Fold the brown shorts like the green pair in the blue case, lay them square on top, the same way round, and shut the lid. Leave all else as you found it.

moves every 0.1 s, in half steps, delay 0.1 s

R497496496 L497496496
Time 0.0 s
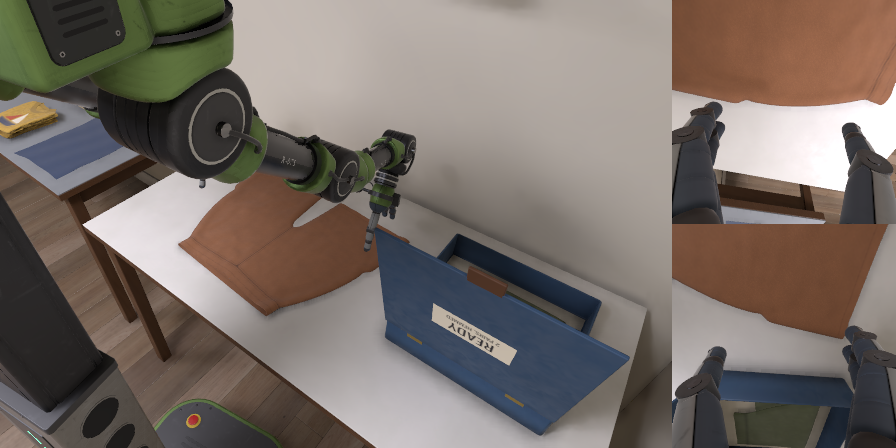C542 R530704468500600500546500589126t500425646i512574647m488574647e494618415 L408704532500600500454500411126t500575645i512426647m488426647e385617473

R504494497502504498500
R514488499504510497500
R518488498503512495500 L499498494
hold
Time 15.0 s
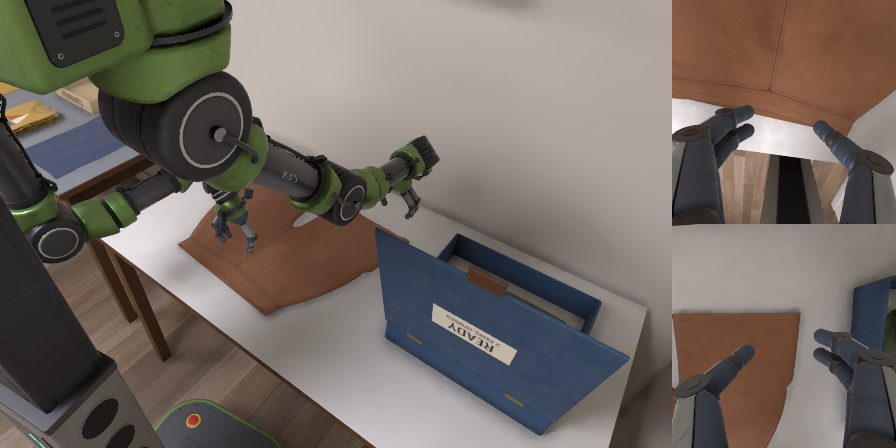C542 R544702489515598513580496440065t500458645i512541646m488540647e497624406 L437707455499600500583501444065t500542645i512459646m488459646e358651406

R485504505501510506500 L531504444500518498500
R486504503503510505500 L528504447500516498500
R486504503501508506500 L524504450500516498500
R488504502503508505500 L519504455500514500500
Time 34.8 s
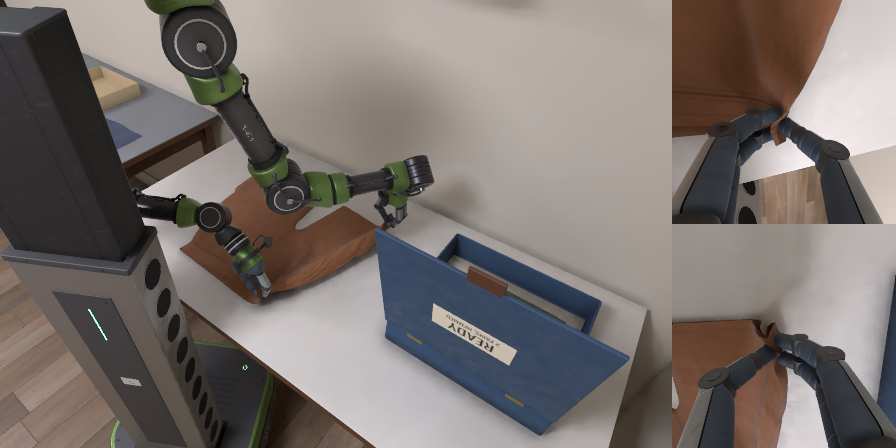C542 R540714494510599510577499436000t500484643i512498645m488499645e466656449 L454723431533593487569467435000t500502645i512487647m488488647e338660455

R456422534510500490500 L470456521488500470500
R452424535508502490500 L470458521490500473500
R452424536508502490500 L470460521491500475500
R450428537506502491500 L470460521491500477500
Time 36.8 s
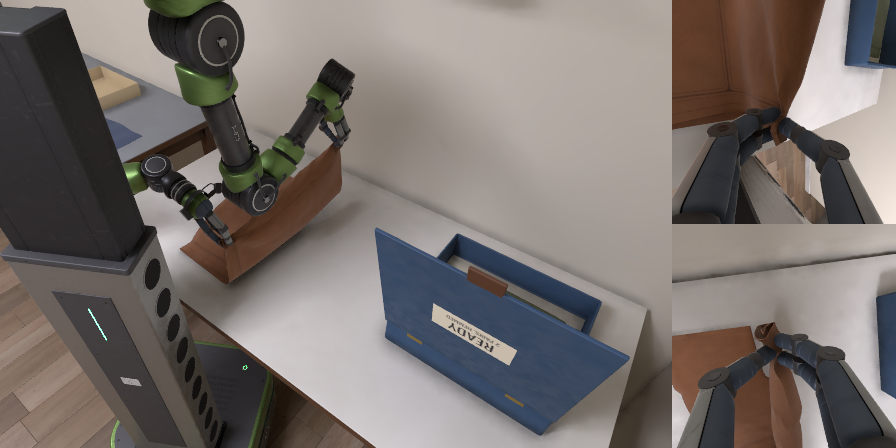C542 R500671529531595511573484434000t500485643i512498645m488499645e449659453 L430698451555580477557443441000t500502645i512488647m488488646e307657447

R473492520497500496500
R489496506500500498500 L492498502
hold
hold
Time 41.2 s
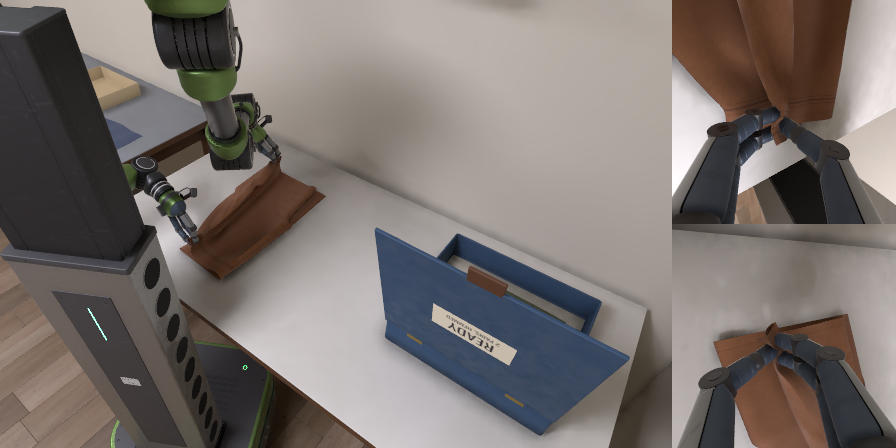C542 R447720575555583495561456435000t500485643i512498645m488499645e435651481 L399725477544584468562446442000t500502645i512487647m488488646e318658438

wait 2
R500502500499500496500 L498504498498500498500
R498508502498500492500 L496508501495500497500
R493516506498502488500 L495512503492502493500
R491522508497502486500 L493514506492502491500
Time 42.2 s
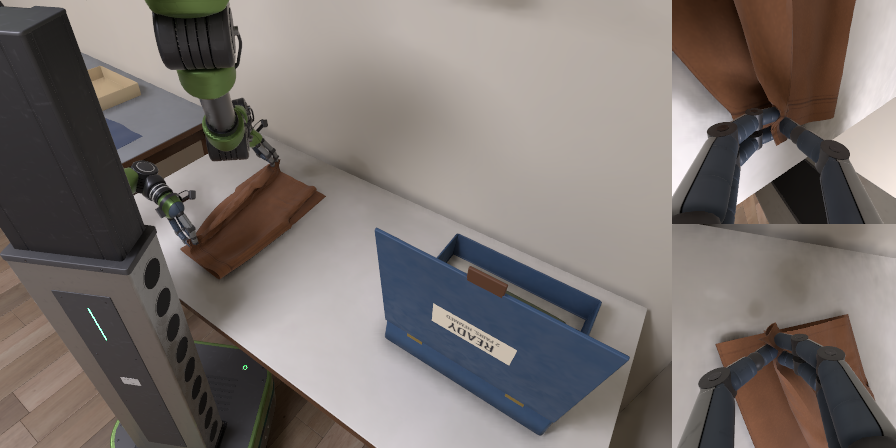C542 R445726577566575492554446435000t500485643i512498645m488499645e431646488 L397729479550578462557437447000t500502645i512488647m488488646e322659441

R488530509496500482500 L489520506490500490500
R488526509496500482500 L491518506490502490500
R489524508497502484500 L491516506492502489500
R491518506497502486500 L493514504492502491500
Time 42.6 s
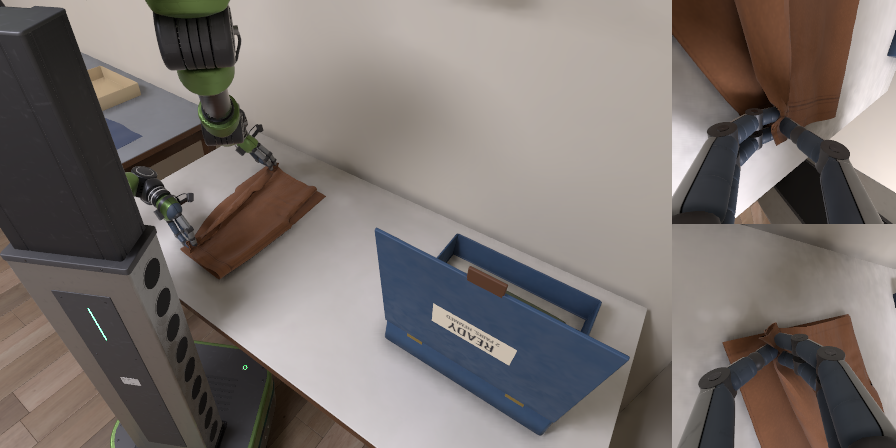C542 R443730578572569490549440437000t500485643i512498645m488499645e427639498 L395731481554573458553432450000t500502645i512488647m488488646e325659445

hold
hold
hold
L502500498500500500500
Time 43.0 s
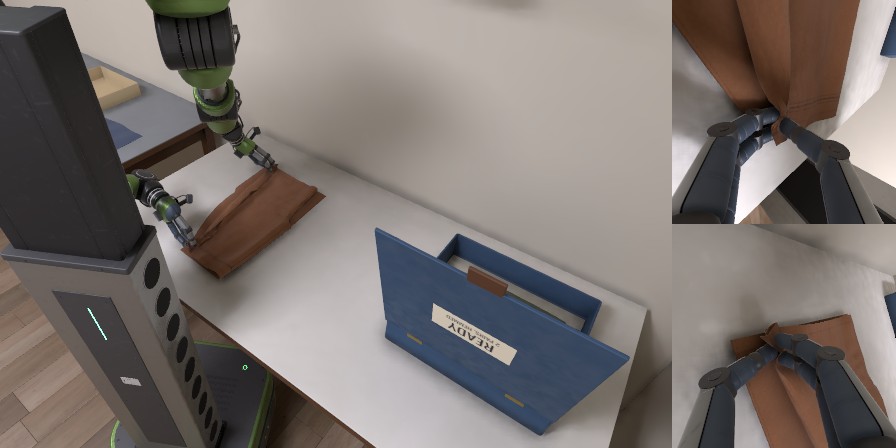C542 R442732579574566489547438437000t500485643i512498645m488499645e424631506 L395732481555571456551430451000t500502645i512488647m488488646e326660446

hold
R504498497
hold
R500498498500500500500
R502496498
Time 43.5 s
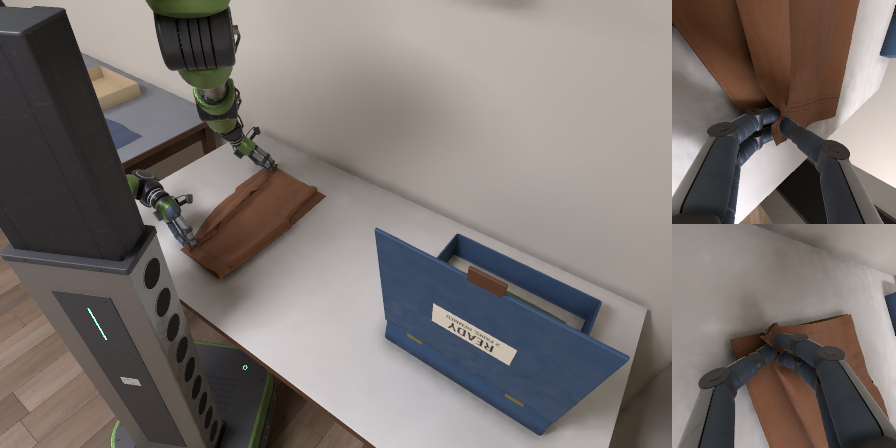C542 R442732579574566489547438437000t500485643i512498645m488499645e424631507 L395732481556571456551429451000t500502645i512488647m488488646e326660446

R502496498
hold
hold
Ri500488493m500486492 Lt500479487i500518492m500516493
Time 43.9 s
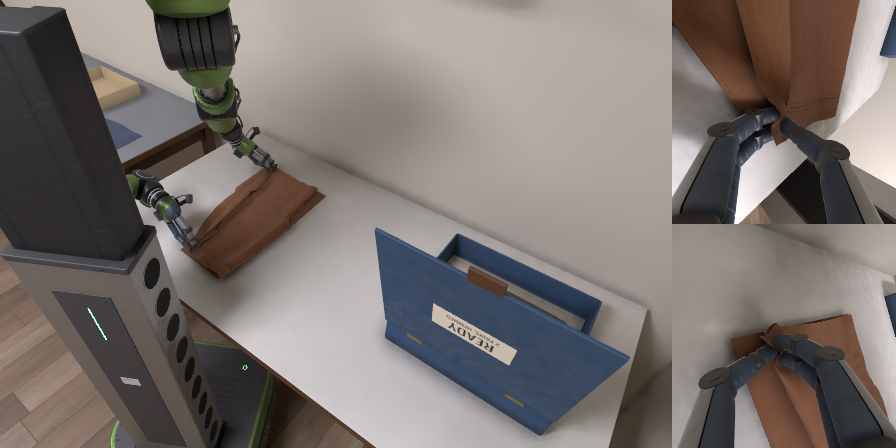C542 R442732579574566489547438437000t500485643i512498645m488499645e424631507 L395732481555571456551430451000t500502645i512488647m488488646e326660446

R505496497502500500500t500507497i500501498m500499497 Lt500494494i500507496m500506496
Rt500492501i500521502m500517501 L500500498t500516500i500491499m500491500
R505494497t500484503i500528502m500524502 L500498498t500525501i500483500m500482501
Rt500482503i500524502m500530502 L500496498t500526502i500481501m500480501
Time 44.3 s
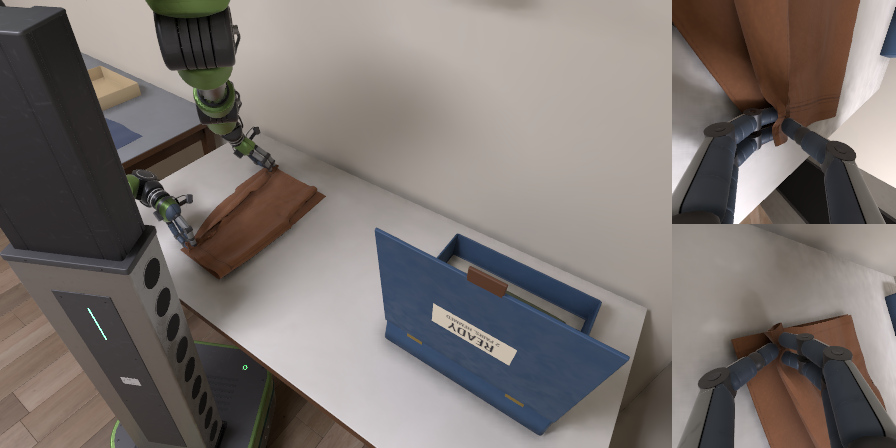C542 R442732579574566490547438437016t500479644i512514646m488512646e425633505 L395732481555571456551429451014t500514645i512482646m488484646e326660446

R503492495t500489502i500517501m500519501 L500496498502498500500t500520501i500483501m500481501
Rt500493501i500509500 L500498498t500509500i500485501m500482501
R502494498t500494501 L500498500t500503500i500486501m500483501
R500494498t500495500 L500498500i500487501m500483501
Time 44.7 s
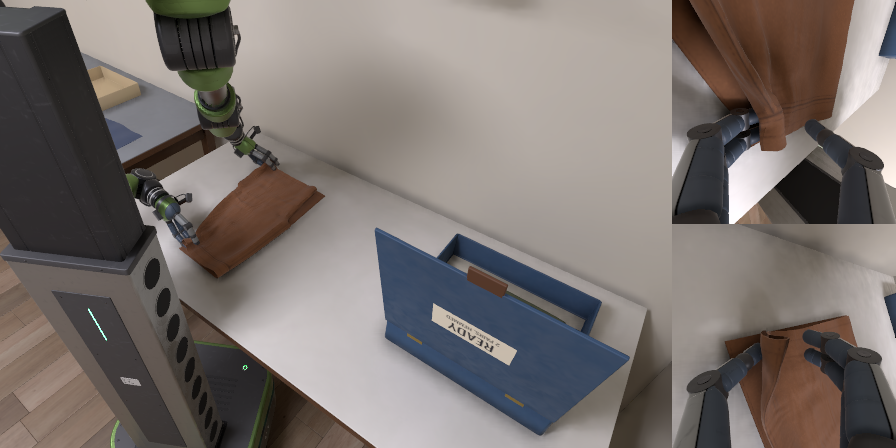C542 R443731578574566490547438437043t500470646i512530647m488530647e425635503 L395731481556571457552430451043t500532646i512472646m488473645e326659445

R500492498t500495500 L500498500t500499500i500487501m500484501
R500492498 L500498498m500485502
R500492498 L500498498m500486502
R502492498 L500498498m500487502
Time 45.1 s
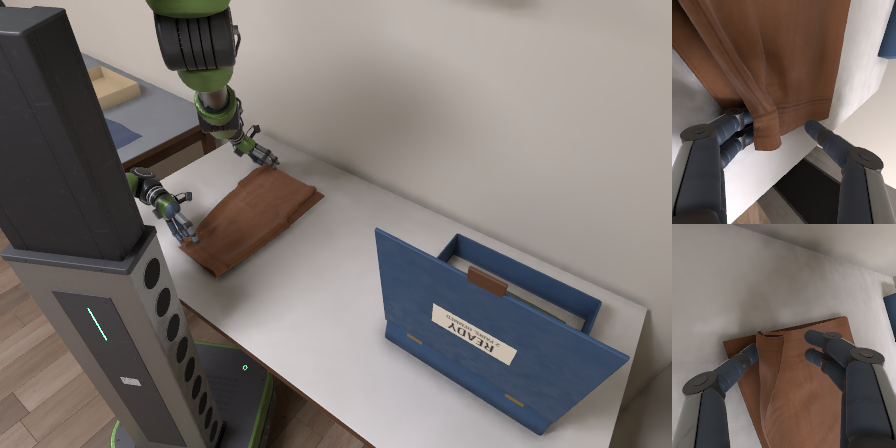C542 R442730579574566490547438437047t500466645i512531647m488531647e425636501 L395730481556571457552430451047t500532646i512467646m488468646e325659445

R502492498t500501500 L500498498i500492502
R502490498t500502500 L500498498
L500498498i500495502
Rt500502500 L500498498i500496501m500491502
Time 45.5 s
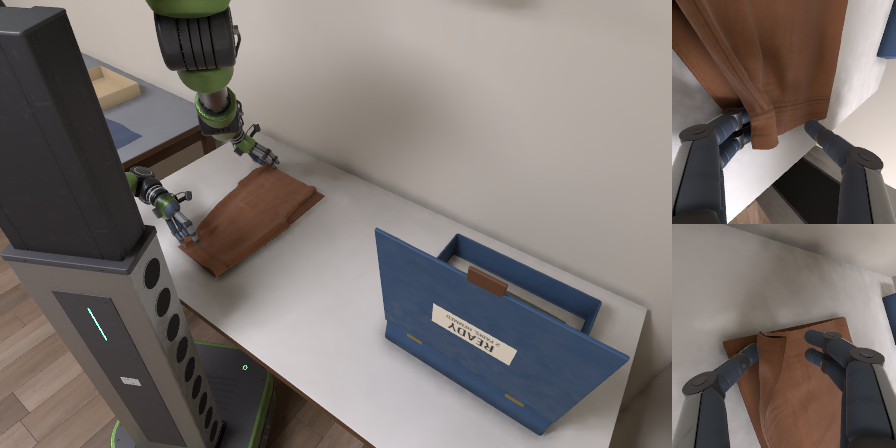C542 R443729578574566490547438437046t500467646i512531647m488531647e426638500 L395729481556571457552430451049t500532646i512465647m488465647e325659444

R500496498 Li500498501m500493502
Li500499500
Li500500499m500495501
Li500501499m500496500
L500502498i500501500m500497500
Li500503500m500497500
Li500504500m500498500
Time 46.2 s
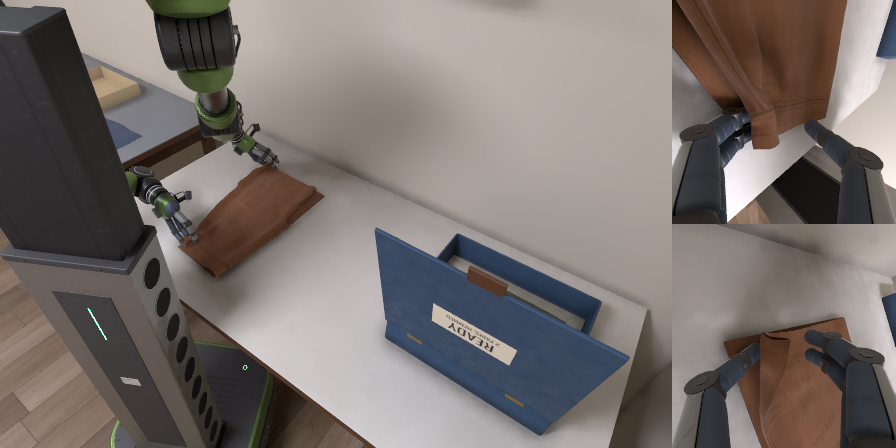C542 R442728579574566490547438437045t500468646i512531647m488531647e426638499 L395729481556571457552430451048t500532646i512468647m488466647e325659444

R502498498 Lm500498500
R504498497 Lm500499500
Lm500499500
Lm500500501
Lm500501500
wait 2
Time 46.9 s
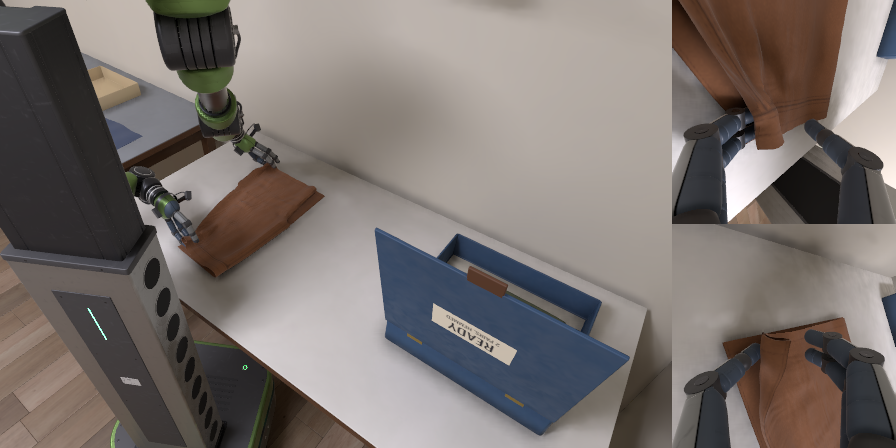C542 R443728578574566490547438437045t500468646i512531647m488531647e426638499 L395729481556571457552430451046t500532646i512469647m488468647e325659444

R492498502503498505500 L495498503503500504500
R485498505508498509500 L486498509506500507500m500501500
R477496509511496514500 L479496515509500512500
R472496512514496518500 L472496520512500516500
R467496517517494521500 L468496523514500518500
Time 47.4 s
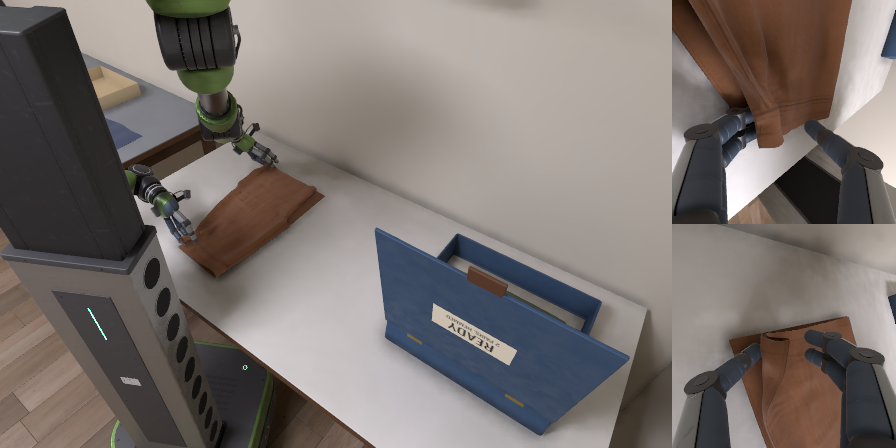C542 R440728580571570493550443435045t500468646i512531647m488531647e427641496 L393729483553574459554433449046t500532646i512469647m488469647e325659443

R465496518519494523500 L465496526514500519500
R463496518519492523500 L465496526515500521500
R463496518519492523500 L465496528515500521500
R463498518519492523500 L465496526514500519500
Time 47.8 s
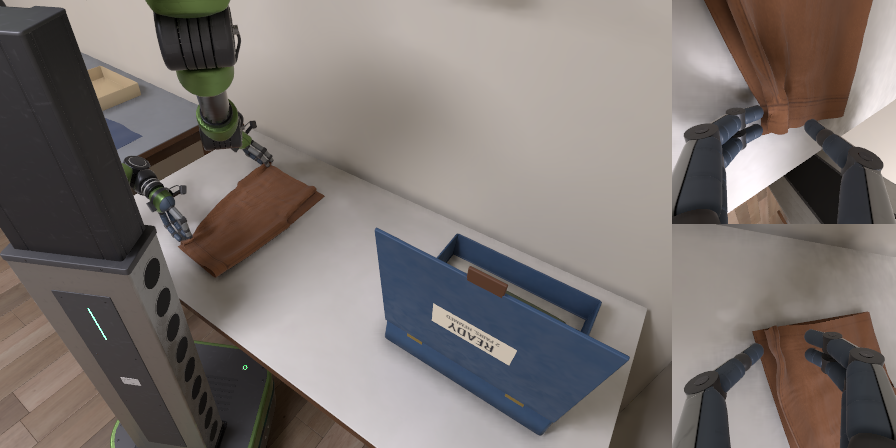C542 R435728583562578503559456432045t500468646i512531647m488531647e428645491 L387729487545582465561443444045t500532646i512469647m488469647e325659441

R465498518519494521500 L466496525514500519500
R470498514516494519500 L470498523514500518500
R474496514513496516500 L475498517511502514500
R483496508511496512500 L484498512508502511500
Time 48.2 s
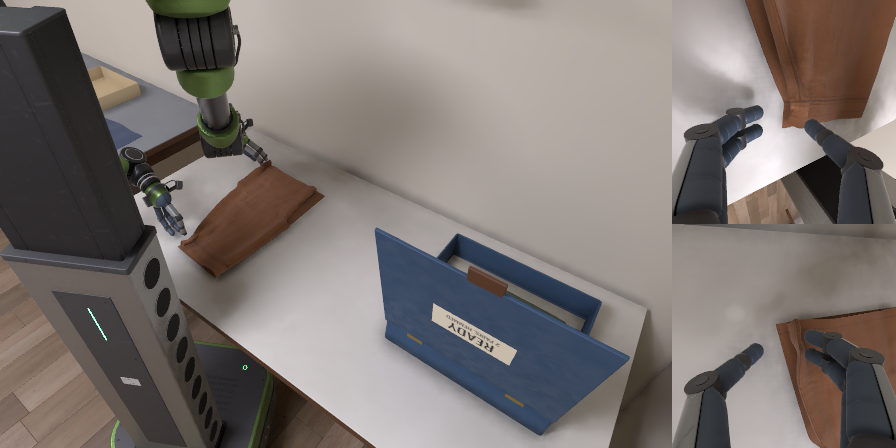C542 R429728586553584513565469431045t500468646i512531647m488531647e429647487 L382728491536589472566454441045t500532646i512469647m488469647e325659440

R491498504506498507500
hold
hold
hold
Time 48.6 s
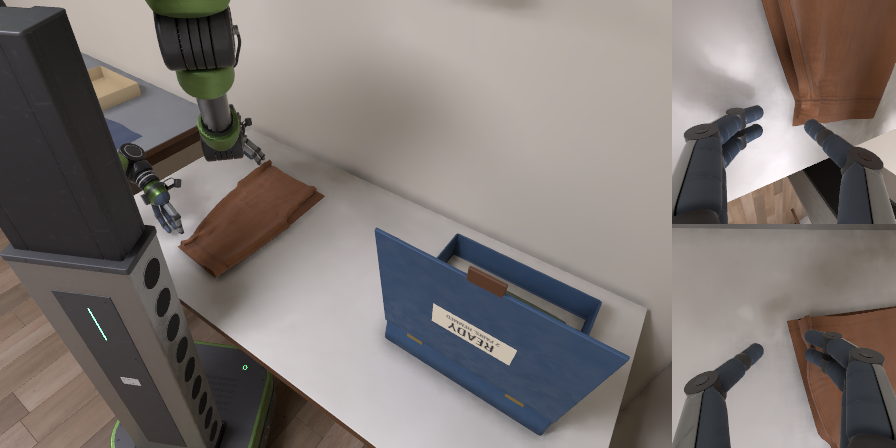C542 R427728587550585516567474431045t500468646i512531647m488531647e429647487 L380728493533591474567458439045t500532646i512469647m488469647e325659440

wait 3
L502500498
hold
hold
R502494498 L502494498
R502484498e500484502 L502484498e500484502
R502466498e498466502 L502466498e500466502
R500446498e500450502 L502448498e500450502
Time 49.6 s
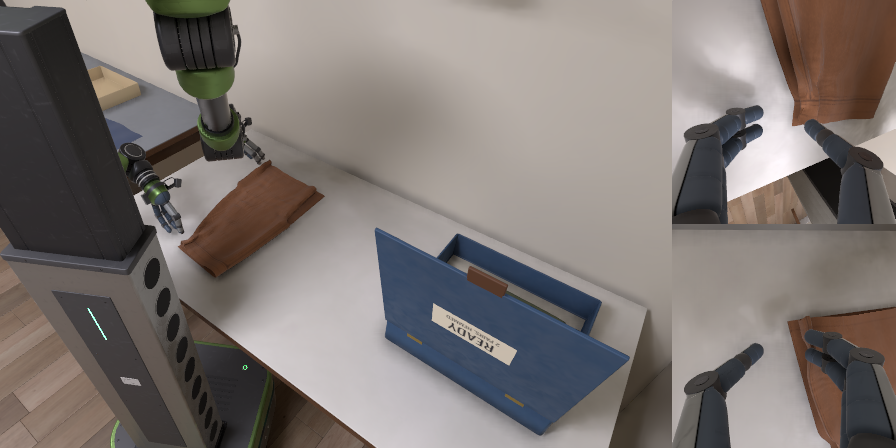C542 R427727587550585516567474431045t500468646i512531647m488531647e429646486 L380727493533591474567458439045t500532646i512469647m488469647e325657440

R500432498e500444498 L500432498e500444498
R499430496e500444498 L500430498e500442498
R499434496e500442500 L500434498e500442500
R502438498e498440502 L500440498e500442502
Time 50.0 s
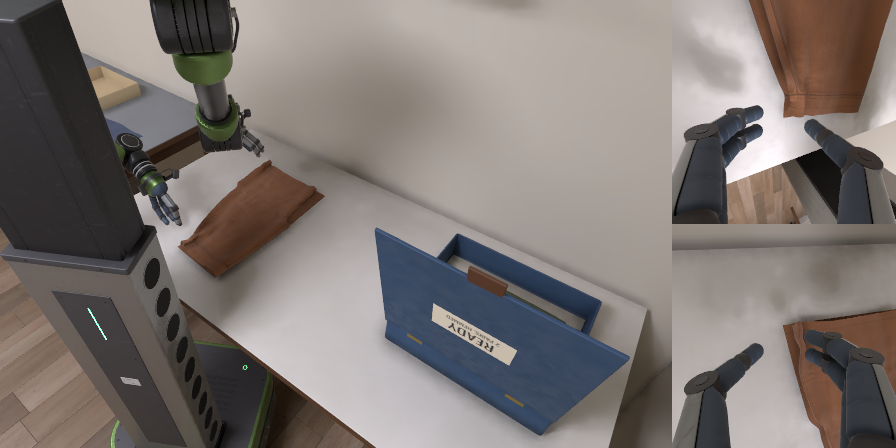C542 R427717587550585516567474431045t500468646i512531647m488531647e429637486 L380717493533591474567458439045t500532646i512469647m488469647e325648439

R502442498e499438504 L502444498e500442502
R502444498e499438504 L502444498e501442504
R500450498e498436509 L502452498e501442506
R500464498e498450509 L500466498e503456505
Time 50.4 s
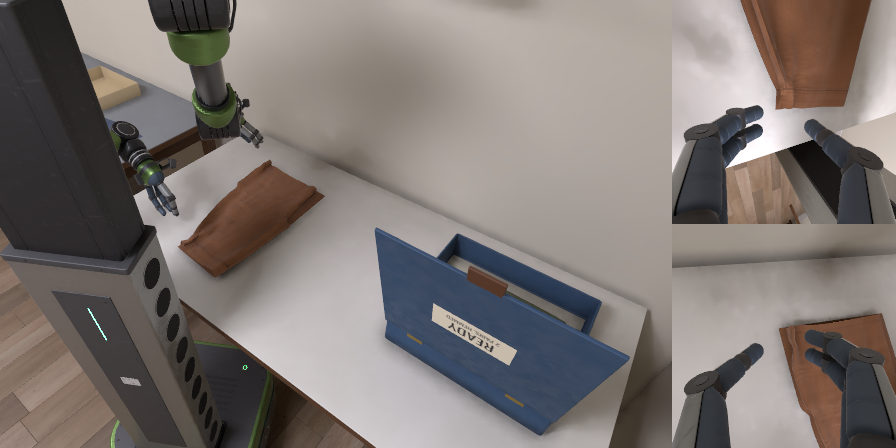C542 R427708587550585516567474431045t500468646i512531647m488531647e429628486 L380708493533591474567458439045t500532646i512469647m488469647e325639439

hold
hold
hold
hold
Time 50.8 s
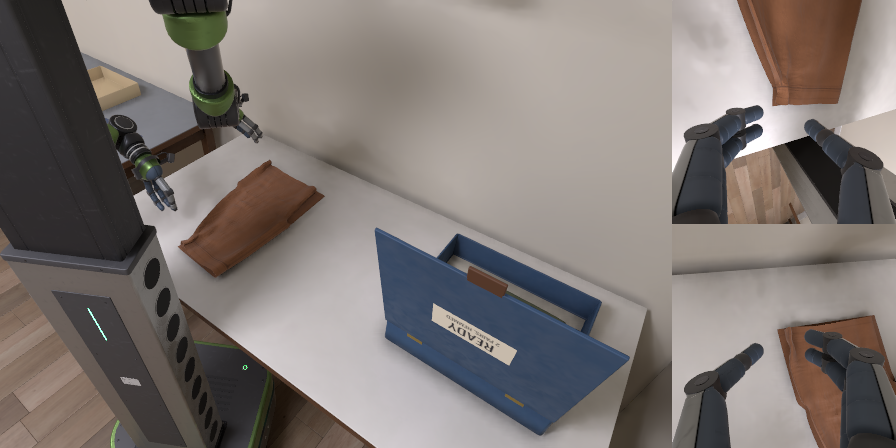C542 R427705587550585516567474431045t500468646i512531647m488531647e429624487 L380706493533591474567458439045t500532646i512469647m488469647e325636440

R502498498 B500500498
B499502490
B497506477
B496510462
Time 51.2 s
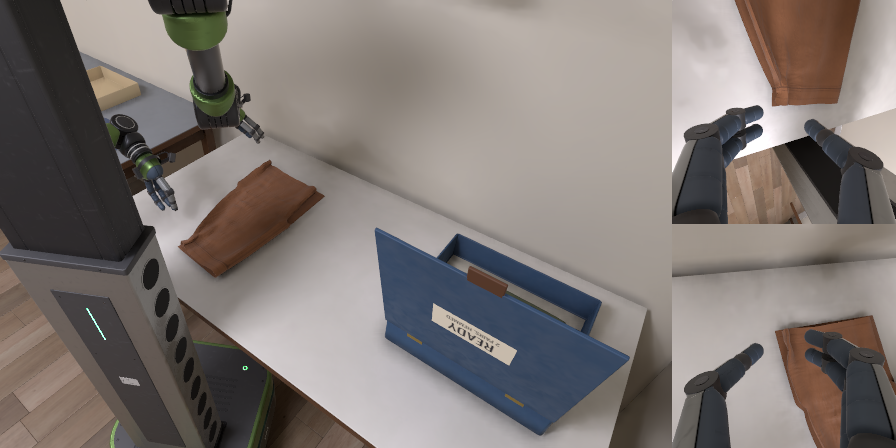C542 R431705586550585514565474429045t500468646i512531647m488531647e430624485 L381705492532591473565458437045t500532646i512469647m488469647e324636441

B495514448
B494516438
B493518430
B493519426
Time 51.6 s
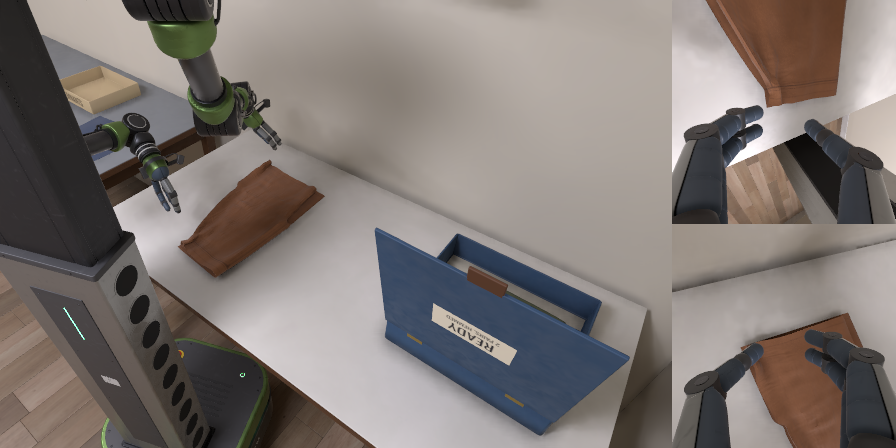C542 R454705571552585504550474417045t500468646i512531647m488531647e432624474 L386705490526591467551458425045t500532646i512469647m488469647e321636449

B493520424
B493519427
B494517432
B494515440
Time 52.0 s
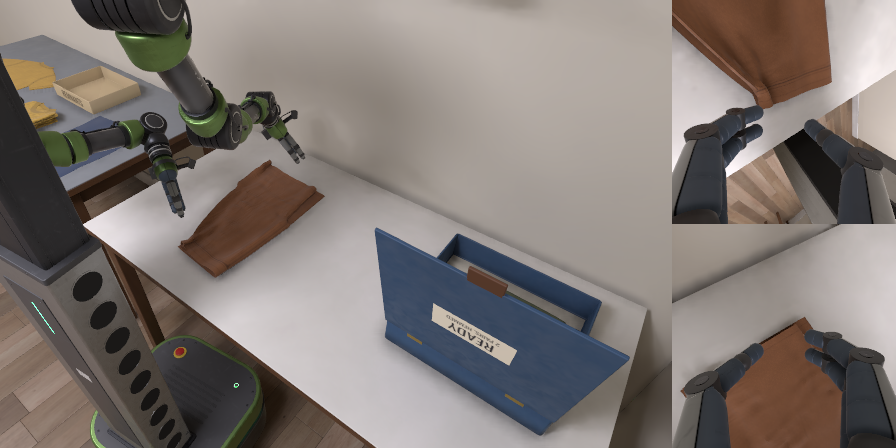C542 R472705554552585494533474410045t500468646i512531647m488531647e432624461 L390705486520591463536458417045t500532646i512469647m488469647e318636461

B495513450
B496509464
R500498498 B498505479
hold
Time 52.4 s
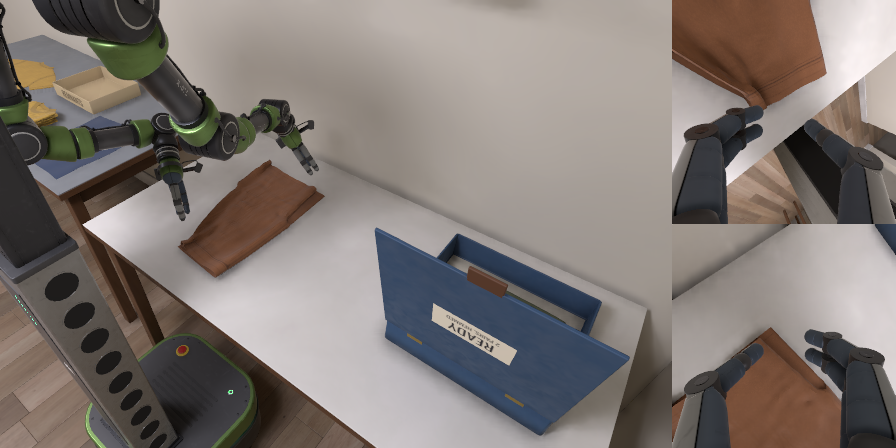C542 R481705542551585489523474406045t500468646i512531647m488531647e432624454 L392705484515591461527458413045t500532646i512469647m488469647e318636467

hold
hold
hold
hold
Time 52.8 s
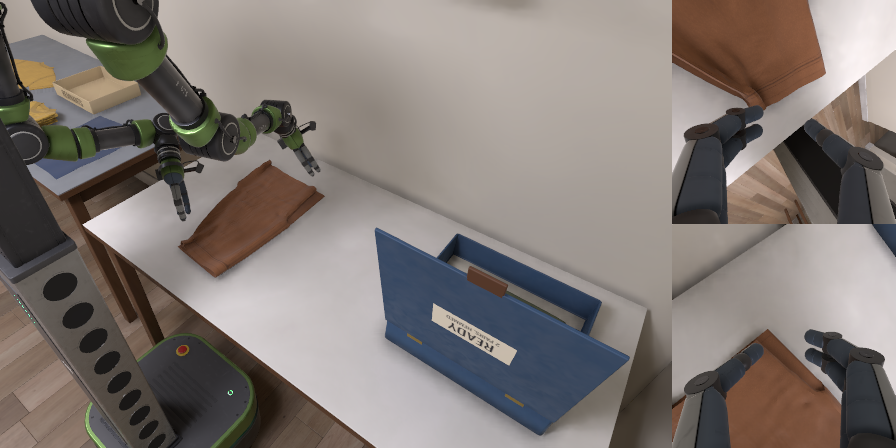C542 R482705542551585488523474406045t500468646i512531647m488531647e432624454 L393705484515591461527458413045t500532646i512469647m488469647e318636467

hold
R505496497499496496500t500493500i500506500m500506500 L503502505503500495500t500506500i500494500m500494500
R513494495498490492500t500485500i500515500m500515500 L508504511509502492500t500515500i500486500m500486500
R521494494496486489500t500483500i500517500m500517500 L512508518512502489500t500517500i500483500m500484500
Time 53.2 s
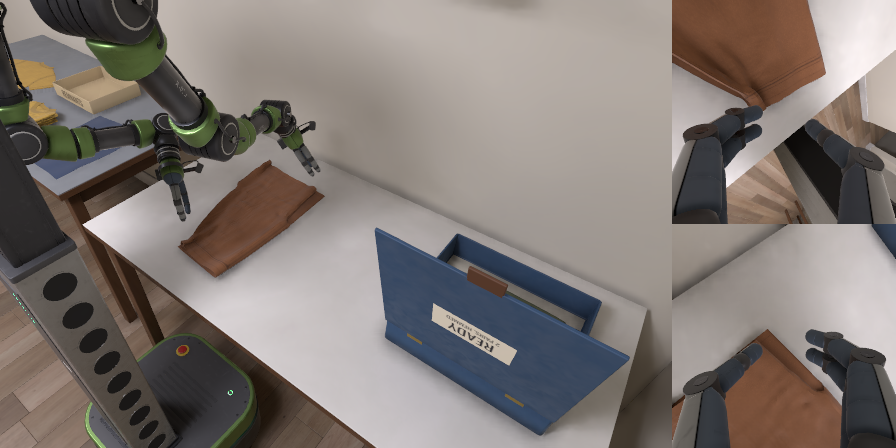C542 R482705542553584489525473407063t500459646i512539647m488539647e432624454 L393706485517591462525459412063t500541646i512461647m488461647e318636467

R525492493495484487500 L515508521514504489500
R525492495493482485500 L515510523514504487500
R525490495493480485500 L515508523514504487500
R525490495492480483500 L514508526516504487500
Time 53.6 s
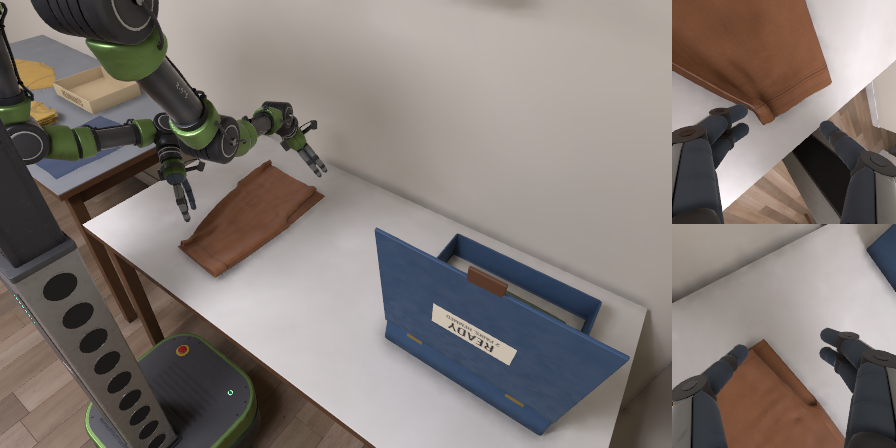C542 R486704541559580491531468410080t500451646i512548647m488548647e432625453 L396707489522592468521463410080t500549646i512452647m488453647e319636467

R525490495492478483500 L514508528518504486500
R527488494492478483500 L516508527517506484500
R527488494492478483500 L518508529517506484500
R528488496490476482500 L518508529519508484500
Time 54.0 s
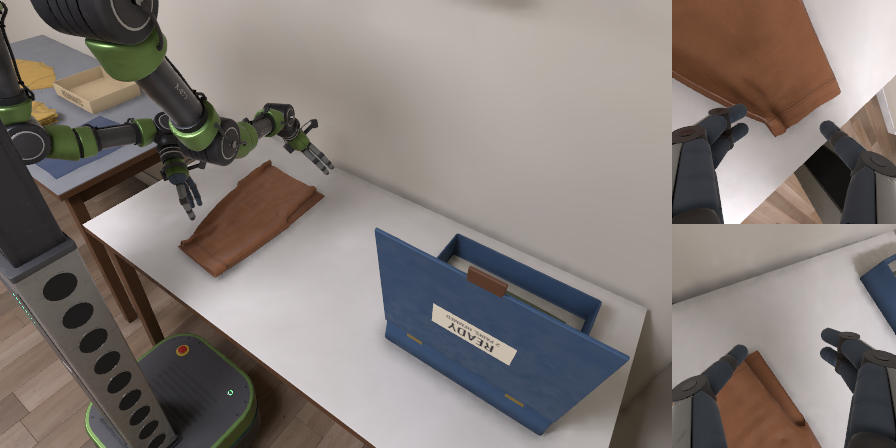C542 R491702541567574496538461416081t500450646i512548647m488548647e432625451 L398709493529593475516470406080t500549646i512452647m488453647e320636467

R526486497490476482500 L516508529519508484500
R526486499490474480500 L517508531521508483500
R524484499490474480500 L517508531521508483500
R524486499490472480500 L517506533521510483500
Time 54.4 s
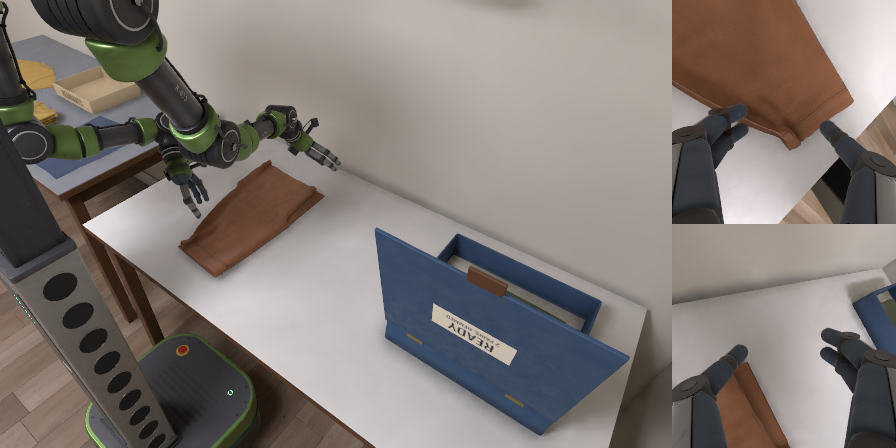C542 R496700541575566502545451425081t500450646i512548647m488548647e432626450 L402710499537592485509480402080t500549646i512452647m488452647e320636468

R525484501490472480500 L517504533523510483500
R523484501487472478500 L517504533523512485500
R523484501487472478500 L519504533523512485500
R521484502487470478500 L519502535525514485500
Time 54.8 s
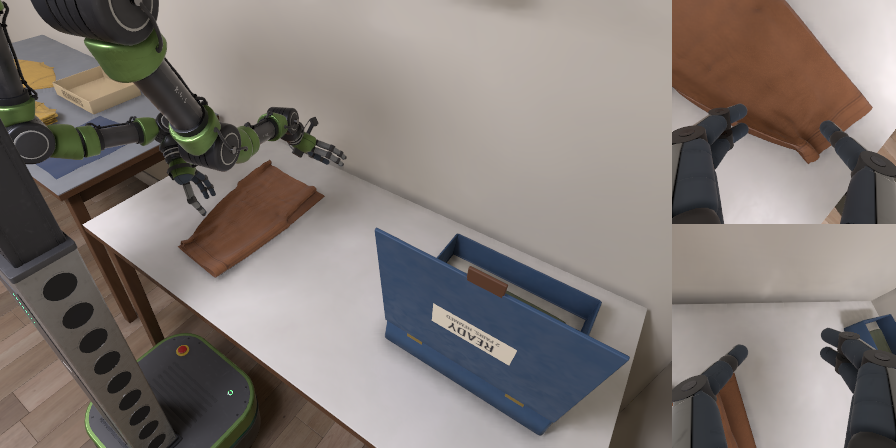C542 R500697541581557510549441436081t500450646i512548647m488548647e433627449 L405711505544589493501492400080t500549646i512452647m488452647e321636468

R519484504487470478500 L519502535525514483500
R515484505487468478500 L518500535525514483500
R513482505487468476500 L517500533525516483500
R511484506485466477500 L517500531527518484500
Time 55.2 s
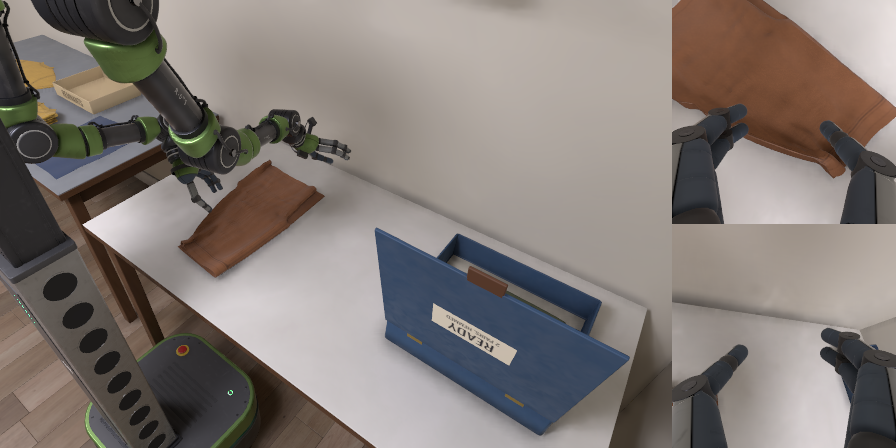C542 R502695543585550519552432448081t500450646i512548647m488548647e433628447 L408711510551586500494503400080t500549646i512452647m488452647e322636469

R512484508485466477500 L519498531527518484500
R510484508485466477500 L519498531527518484500
R506484509485466475500 L519498531527520484500
R504484509485466475500 L517496531528520486500
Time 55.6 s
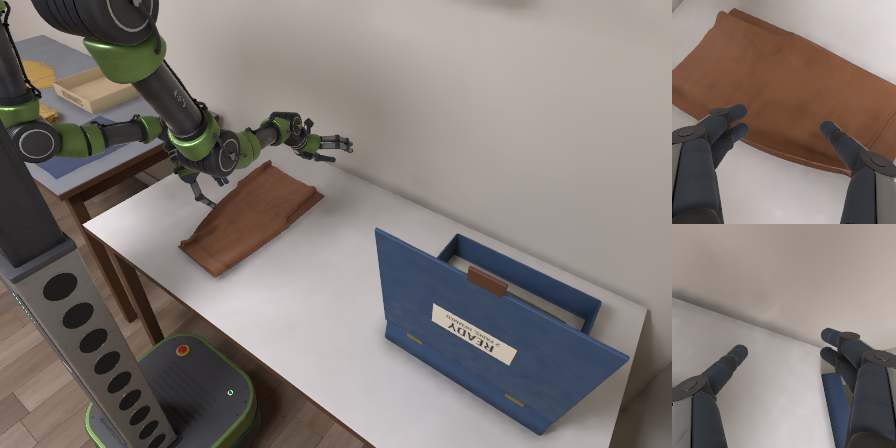C542 R504693544586541531551422463081t500450646i512548647m488548647e432628445 L411711515559581506485519403080t500549646i512452647m488452647e323636470

R502486510483464475500 L516496529530522486500
R498486511483464475500 L516494527530522486500
R496488511483462475500 L518494527530524486500
R492488512483462475500 L517494525530526486500
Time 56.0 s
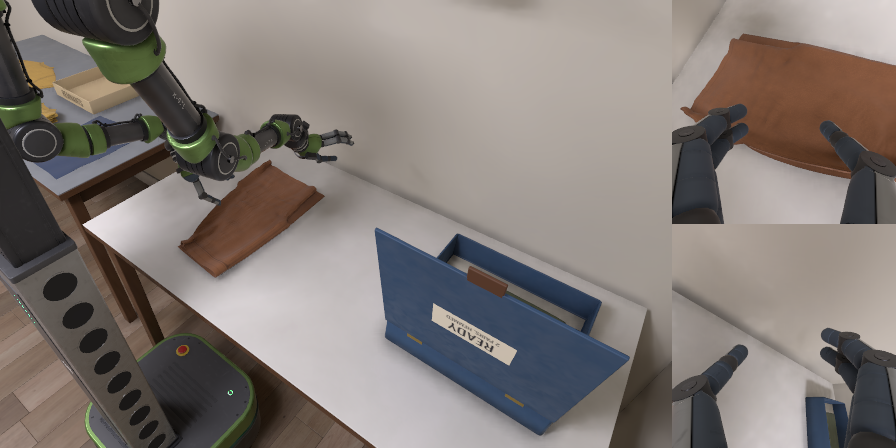C542 R504690547583532546544412483081t500450646i512548647m488548647e432629443 L414710521567573511475537411080t500549646i512452647m488452647e324637471

R490488512483462475500 L517494523530526488500
R488490513483462475500 L517494521530528488500
R484492512483462475500 L514494519531528490500
R482494512481460475500 L514494518531528490500
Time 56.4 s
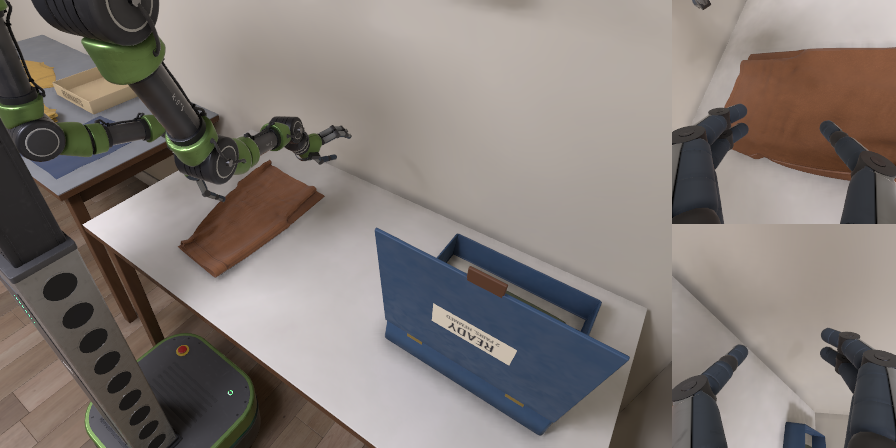C542 R502689549577527558535406498081t500450646i512548647m488548647e432630442 L417709524573567512466551421080t500549646i512452647m488452647e325637472

R480494510480460473500 L514494518531530490500
R477496509480460473500 L513494516531530490500
R475498509480460473500 L515494513531532492500
R473500508480460473500 L513494512531532492500
